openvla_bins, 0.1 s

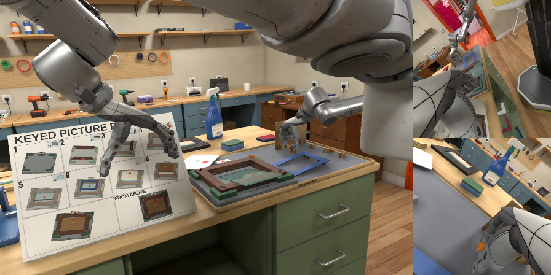R 345 38 1152, 5 96 29, -51 -22 83, 4, tips 17 36 122, 19 65 124, 7 47 70, -11 45 61. L -135 57 578, 7 96 26, -79 21 -58, 104, tips 7 24 126, 25 -126 126, 7 -127 126, -12 -127 123. Base. Camera 1266, -7 -96 -26

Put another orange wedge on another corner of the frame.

118 129 116 128 122 127 0 128 128 128 128 128 128 128 129 127 128 130 127 128 128 128 128 128 128 254 128 128 128 128 128 128 128 128 128 128 128 128 128 128 128
